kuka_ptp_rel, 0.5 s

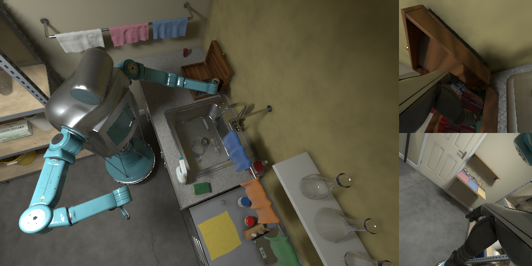R joints 119 70 -121 121 -78 115 14, 291 -402 192, 0 0 -100, -82 -58 0, 96, tips 15 -12 123, 21 106 124, 4 106 125. L joints 42 37 -12 57 -13 -92 73, 475 632 62, -14 21 -97, 0 -98 -21, 55, tips 16 -12 125, 21 -82 126, 4 -81 125. Torso joints 407. Base. Camera 575 -333 1278, -3 42 -91, 91 39 15

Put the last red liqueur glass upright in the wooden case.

R: PTP_REL {A1 0.12, A2 0.05, A3 0.06, A4 0.11, A5 0.10, A6 0.11, A7 0.09}
L: PTP_REL {A1 -5.20, A2 7.14, A3 3.78, A4 13.86, A5 5.23, A6 -9.77, A7 -3.17}
L: GRIP(58.4)
L: SET_thumb({thumb_x -0.1, thumb_y 1.7, thumb_z 0.0})
L: SET_index({index_x 0.1, index_y -1.5, index_z 0.0})
L: SET_middle({middle_x 0.0, middle_y -1.9, middle_z 0.1})
